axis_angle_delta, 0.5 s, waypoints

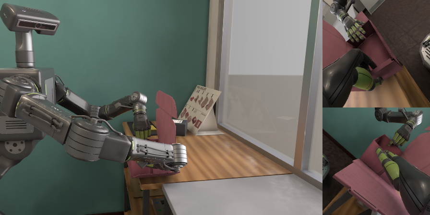R 473 -168 5, -5 34 -94, -18 92 34, 30, tips 56 104 74, 27 145 96, 4 153 102, -18 145 97, -40 122 86. L 454 106 57, 1 1 -100, 0 100 1, 5, tips 14 -33 125, 16 -62 125, 6 -44 74, -10 -40 66, -22 -39 59. Base. Camera 302 -1100 444, 20 96 -17, 98 -20 2

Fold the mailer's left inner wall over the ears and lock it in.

right position: -0.2 -0.2 -0.7; rotation: -0.81 0.56 -0.17 1.2; gripper: 2.8; thumb: 0.0 0.0 0.0; index: 0.1 -0.2 0.2; middle: 0.0 0.0 0.0; ring: 0.0 0.0 0.0; little: 0.0 -0.1 0.2
left position: 0.1 0.1 -0.1; rotation: 0.14 0.99 0.05 0.4; gripper: 0.6; thumb: 0.1 0.2 0.0; index: 0.0 -0.1 0.0; middle: -0.1 0.1 0.8; ring: 0.0 0.0 0.0; little: 0.0 0.0 0.0
base: 0.0 0.0 0.0
